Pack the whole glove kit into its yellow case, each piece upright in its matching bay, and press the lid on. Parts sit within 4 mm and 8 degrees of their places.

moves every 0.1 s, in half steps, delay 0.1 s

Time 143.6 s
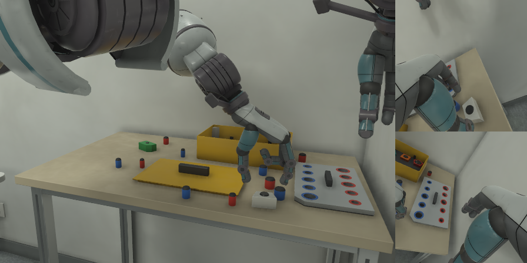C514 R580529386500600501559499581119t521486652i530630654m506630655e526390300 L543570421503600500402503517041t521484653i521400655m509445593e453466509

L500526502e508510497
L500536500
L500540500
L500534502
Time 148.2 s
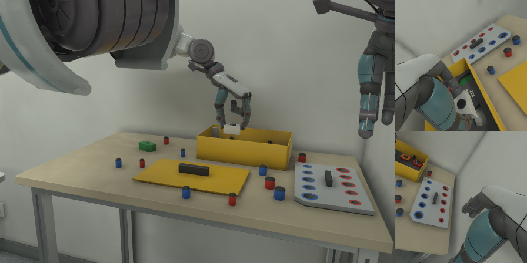C514 R580529386500600501559499581119t521486652i530630654m506630655e526390300 L533558503501600500406501534026t521475653i522412655m509445579e403465528

hold
hold
L502512500
L504526500498498500500
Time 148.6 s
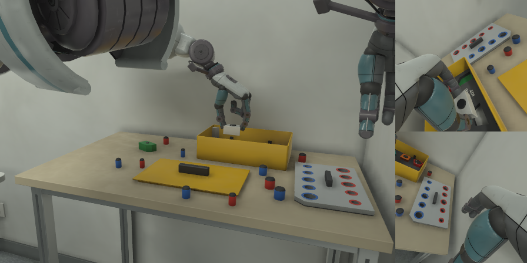C514 R580529386500600501559499581119t521486652i530630654m506630655e526390300 L533559503502600500406501534026t521475653i522412655m509445579e403466528

L502546500e514520501
L502556500e516522501
L502556498e516524501
L500546500
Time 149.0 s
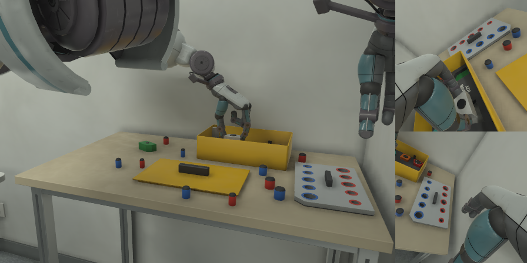C514 R580529386500600501559499581119t521486652i530630654m506630655e526390300 L533567503501600499406502533026t521475653i522412655m509445579e405469528

L500532500500500500500
L498528498
L500522498
L500518500
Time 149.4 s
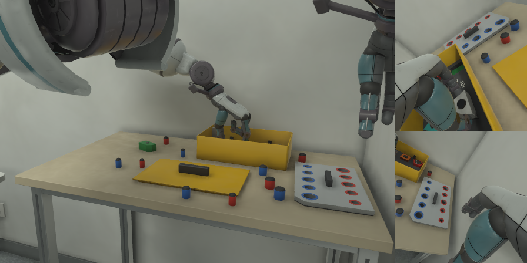C514 R580529386500600501559499581119t521486652i530630654m506630655e526390300 L533576503501600499406501533026t521475653i522412655m509445579e407474528

L500512500
hold
hold
hold
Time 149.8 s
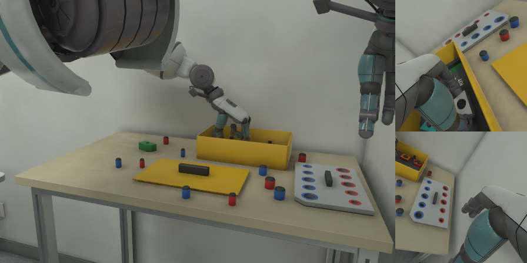C514 R580529386500600501559499581119t521486652i530630654m506630655e526390300 L533578503501600499406501533026t521475653i522412655m509445579e408476528

Lt501494499i501506499
Lt501500500i500501500
Lt500501500i500499500
hold
Lt500501500i500499500
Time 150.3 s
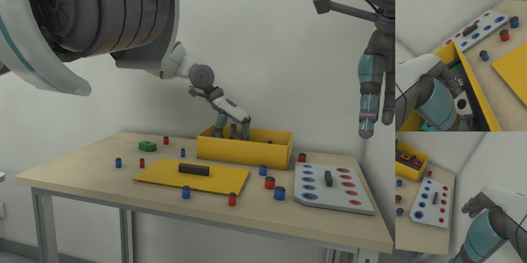C514 R580529386500600501559499581119t521486652i530630654m506630655e526390300 L533578503501600499406501533028t521476653i522411655m509445579e408476528

Li500499500
Lt500505500i499495500m500500501
Lt500506500i499492500m500501507
Li500494500m500502509
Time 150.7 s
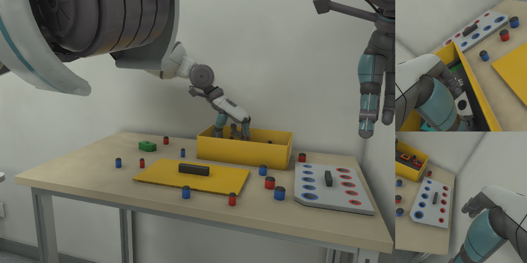C514 R580529386500600501559499581119t521486652i530630654m506630655e526390300 L533578503501600499406501533033t521479653i522407655m509445580e408476528

Lt500501500m500501509
Lm500500507
hold
L500496500
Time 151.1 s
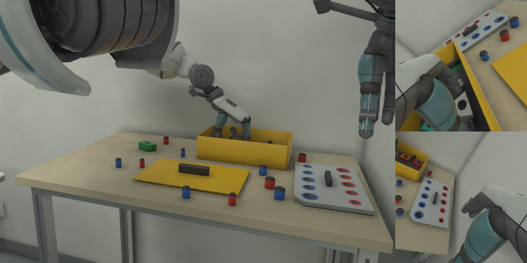C514 R580529386500600501559499581119t521486652i530630654m506630655e526390300 L533578503501600499406501533037t521482653i522403655m509446591e408476528

L500486500m500499501
L500474500e500482498
L500462500e496474498
L500452500e494474498
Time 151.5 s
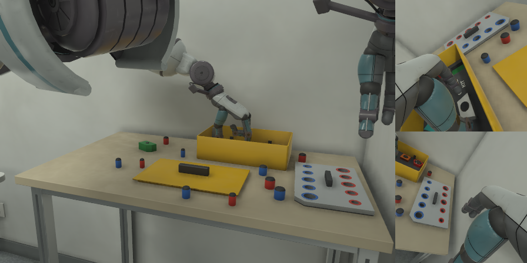C514 R580529386500600501559499581119t521486652i530630654m506630655e526390300 L533574503501600499406501533037t521481653i522403655m509446592e407474528

L500446500e486474499
L500450500e490474497
L500462500
L500476500
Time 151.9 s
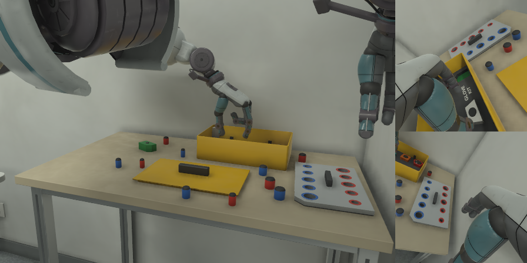C514 R580529386500600501559499581119t521486652i530630654m506630655e526390300 L533564503501600499406502533037t521481653i522403655m509445592e405468528

L500490500
hold
hold
hold
L490498505t500503500i500497500
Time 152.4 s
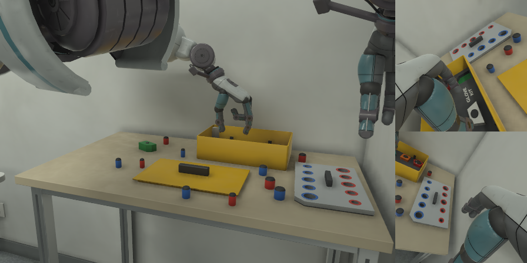C514 R580529386500600501559499581119t521486652i530630654m506630655e526390300 L533561503501600499406501533037t521481653i522403655m509445592e404467528

L475494508500504500500t500507500i500493500
L457490513500506500500t500509500i500492500
L441486516500508500500e439506506
L424482522500510500500t500503500e421506504
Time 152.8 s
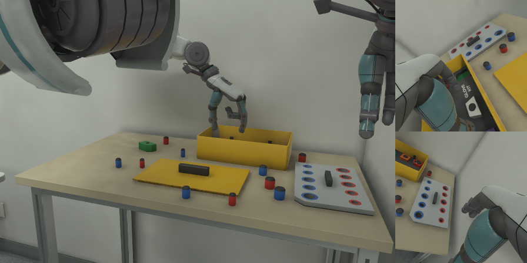C514 R580529386500600501559499581119t521486652i530630654m506630655e526390300 L529560504501600499406501535046t521487653i522397655m509445592e399468528

L412480526500512500500e406514503
L404484529500514500500e402520499
L399484531500514502500e400514493
L397488530498514502500e402518491
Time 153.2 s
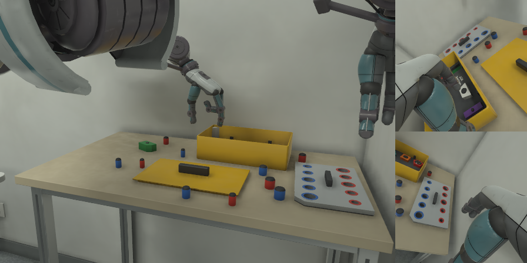C514 R580529386500600501559499581119t521486652i530630654m506630655e526390300 L508556510502600500410502544050t521490653i522394655m509445592e380470529

L397492530498516502500e405520487
L397496530500516502500e407520483
L398500528500514502500e411520479
L398508528500514502500e417520478
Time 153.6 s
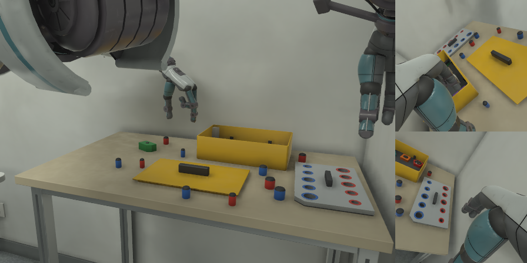C514 R580529386500600501559499581119t521486652i530630654m506630655e526390300 L487554517502600500415502553050t521490653i522394655m509445592e359474526

Re500498502 L399516531500514502500e422522476
L408530527498514502500e436526477
L420542524498512502500e447524480
L441554518500508502500e463524485
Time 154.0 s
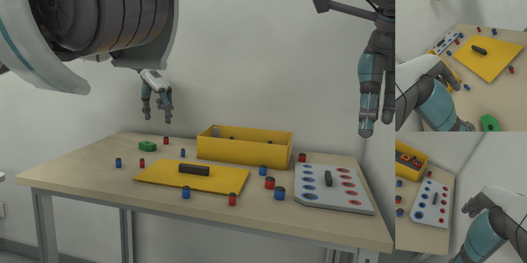C514 R579529386500600501559499581119t521486652i530630654m506630655e526390300 L467559522502600499421502561050t521490653i522394655m509445592e342479521

L461556513500506502500e481522493
L481546507e498514500
L492536501
L498518500
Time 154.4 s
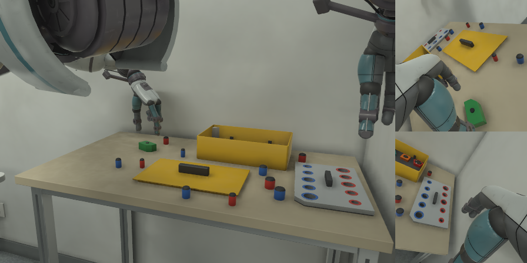C514 R580529386500600501559499581119t521486652i530630654m506630655e526390300 L459569524501600499423502564050t521490653i522394655m509445592e337483519

hold
hold
hold
L502512500
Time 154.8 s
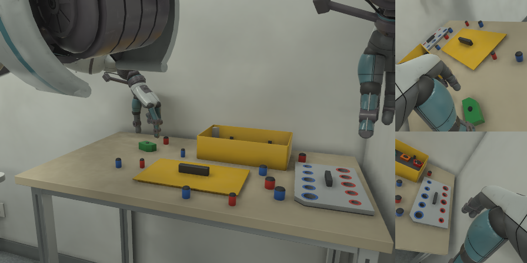C514 R580529386500600501559499581119t521486652i530630654m506630655e525390301 L459571524501600499423501564050t521490653i522394655m509445592e338484519

L502526502502498500500
L502540502
L502542500
L500536498
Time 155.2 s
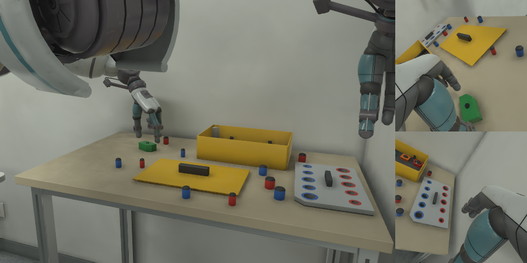C514 R580529386500600501559499581119t521486652i530630654m506630655e525390301 L460576525501600500422501563050t521490653i522394655m509445592e339486519

L500526500e506504502
L500514502e506498502
L500506500
hold
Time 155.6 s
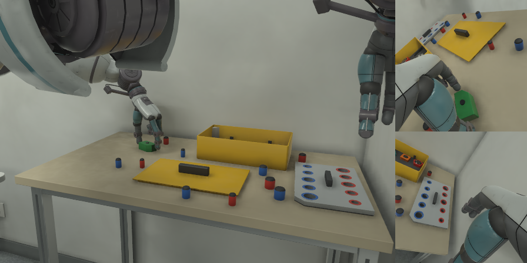C514 R580529386500600501559499581119t521486652i530630654m506630655e526390300 L460581525501600500423501563050t521490653i522394655m509445592e340487520

hold
Lt500497500i500501500
Lt500494500i500504500
hold
Lt500495500i499504500
